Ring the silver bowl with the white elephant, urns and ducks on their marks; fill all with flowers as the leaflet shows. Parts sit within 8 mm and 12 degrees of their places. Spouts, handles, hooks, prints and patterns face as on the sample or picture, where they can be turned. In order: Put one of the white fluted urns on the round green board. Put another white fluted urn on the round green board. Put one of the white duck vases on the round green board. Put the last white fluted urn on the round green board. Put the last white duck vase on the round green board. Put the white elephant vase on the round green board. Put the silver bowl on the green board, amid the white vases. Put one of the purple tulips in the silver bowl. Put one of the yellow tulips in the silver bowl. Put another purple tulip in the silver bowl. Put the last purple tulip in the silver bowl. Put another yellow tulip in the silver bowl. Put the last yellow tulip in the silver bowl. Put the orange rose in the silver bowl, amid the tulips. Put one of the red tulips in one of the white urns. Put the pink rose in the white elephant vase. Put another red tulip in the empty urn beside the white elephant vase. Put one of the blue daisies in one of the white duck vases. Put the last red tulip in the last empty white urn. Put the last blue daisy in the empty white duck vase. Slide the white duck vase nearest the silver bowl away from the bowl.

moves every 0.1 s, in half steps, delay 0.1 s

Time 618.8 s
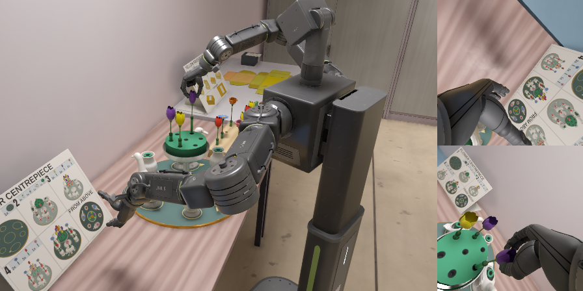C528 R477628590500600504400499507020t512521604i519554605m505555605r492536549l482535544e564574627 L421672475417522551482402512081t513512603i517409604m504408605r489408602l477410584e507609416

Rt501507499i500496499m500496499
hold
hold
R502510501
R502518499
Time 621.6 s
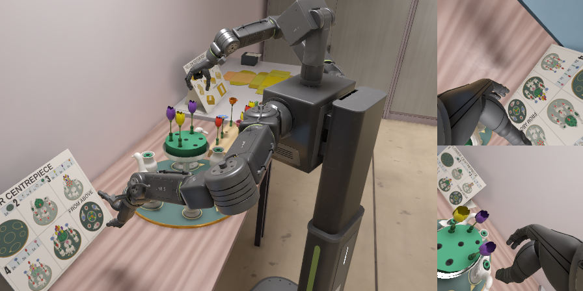C528 R484622598500600504401499515049t512509605i520569605m505570605r492533552l483533547e572572629 L421672475417521551482402512081t513512603i517409604m504408605r489408602l477410584e507609416

R594502608500522500500i500501500r500500502e610522541
R597512609498522499500r500500502l500500502e611530536
R597520609499522498500e610538532
R596524607499522498500r500500501e608544527
R594532608500520500500e606550521
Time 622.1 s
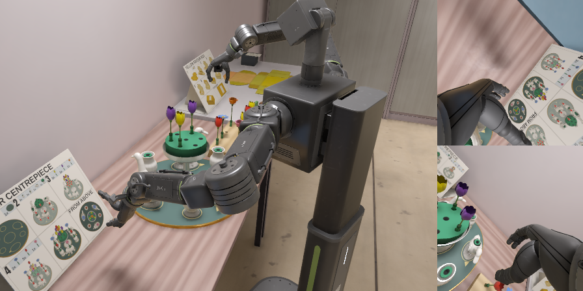C528 R503622620500600503404499529050t512508605i520571605m505571605r492534555l482533550e595576637 L421672475417522551482402512081t513512603i517409604m504408605r489408602l477410584e507609416

R594536606500520500500e602554514
R594540606500522500500e598560509
R593544604499522498500e592560502
R591546603499522498500e589560497
R588550601500520500500e581558491
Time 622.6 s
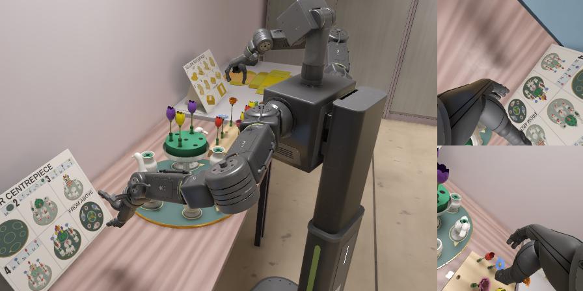C528 R522630642501600503410499543050t512508605i520571605m505571605r492534555l482533550e616587640 L421672475417522551482402512081t513512603i517409604m504408605r489408602l477410584e507609416

R588554599500520500500
R588558599500522500500
R587562597500522500500
R585566596500522500500
R584568594500522500500
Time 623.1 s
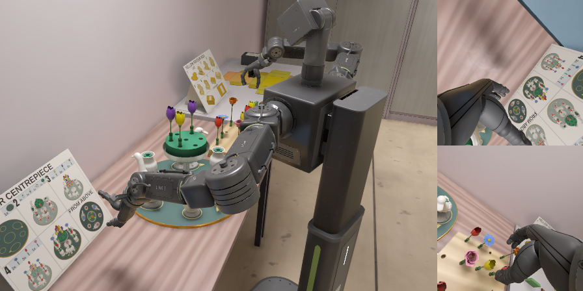C528 R539642662500600501417499556050t512508605i520571605m505571605r492534555l482533550e632600638 L421672476417522551482402512081t513512603i517409604m504408605r489408602l477410584e507609416

R583570592500522500500
R581574591500522500500
R580580589500522500500
R575586584500522500500
R568592576500520500500
